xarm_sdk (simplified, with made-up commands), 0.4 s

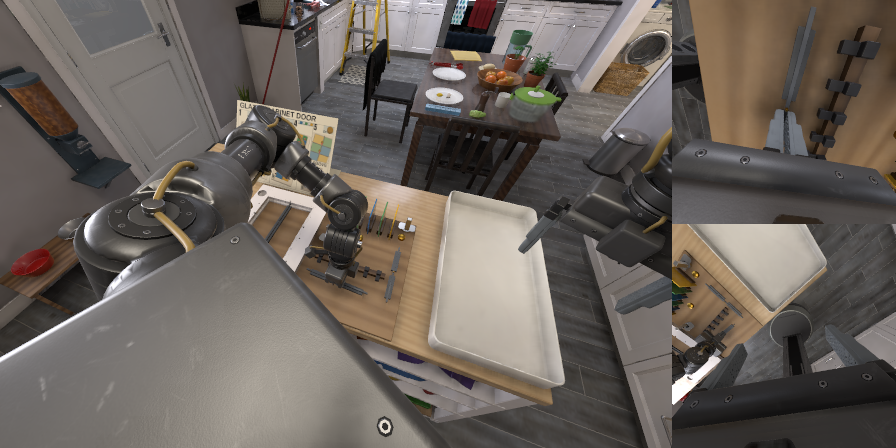R 456 -25 1305, 0 0 -100, 0 -100 0, 110. L 358 321 911, 0 0 -100, 92 40 0, 4. Base. Head 48 50. Camera 102 58 1613, 43 48 -77, 74 -67 0
right.set_servo_cartesian([456.2, -24.8, 1304.6, 180.0, 0.0, 0.0])
right.set_gripper_position(850)
left.set_servo_cartesian([357.5, 321.1, 910.8, -180.0, -0.2, 113.7])
left.set_gripper_position(30)
base.move(0.0, 0.0, 0.0)
head.move(48.1, 50.0)

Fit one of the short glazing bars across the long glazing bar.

right.set_servo_cartesian([456.4, -24.6, 1304.6, 180.0, 0.0, 0.0])
left.set_servo_cartesian([350.5, 343.9, 938.0, -180.3, 0.3, 114.1])
left.set_gripper_position(0)
head.move(48.0, 49.9)
